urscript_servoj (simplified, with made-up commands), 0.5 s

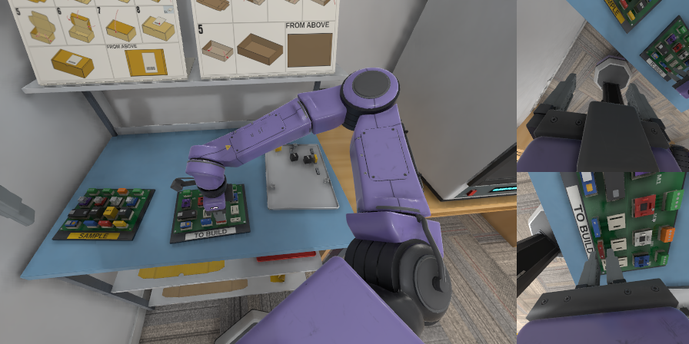R joints 123 39 56 119 84 81 -17, 419 -124 65, 0 1 -100, 90 -45 0, 17. L joints 153 43 54 100 -8 -118 84, 442 210 309, 0 0 -100, 0 -100 0, 94. Torso joints 656. Base. Head -35 48. Camera 115 -45 571, 55 -39 -74, -58 -82 0
right: servoj([2.1461, 0.6800, 0.9789, 2.0826, 1.4738, 1.4059, -0.2977])
right: rq_move(210)
left: servoj([2.6617, 0.7546, 0.9372, 1.7501, -0.1363, -2.0520, 1.4708])
left: rq_move(0)
set_torso([0.656])
set_base([0.000, 0.000, 0.0000])
set_head([-0.6155, 0.8348])

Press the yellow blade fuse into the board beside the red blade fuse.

right: servoj([2.3334, 1.0253, 0.7767, 2.1334, 1.3865, 1.5292, -0.6081])
right: rq_move(165)
left: servoj([2.6622, 0.7564, 0.9369, 1.7510, -0.1370, -2.0521, 1.4705])
